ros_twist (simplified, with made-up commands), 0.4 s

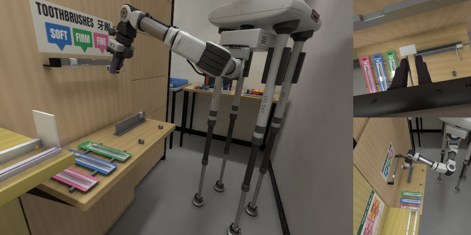R 731 -265 1054, 18 -35 -92, -89 -46 0, 18. Base. Camera 1021 472 1120, -63 -70 -33, -75 65 7

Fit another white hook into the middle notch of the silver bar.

twist: {linear: {x: 0.097, y: -0.034, z: 0.115}, angular: {x: 0.01, y: 0.01, z: 0.00}}
gripper: {position: 0.015}
cmd_vel: {linear: {x: 0.000, y: 0.000}, angular: {z: 0.000}}
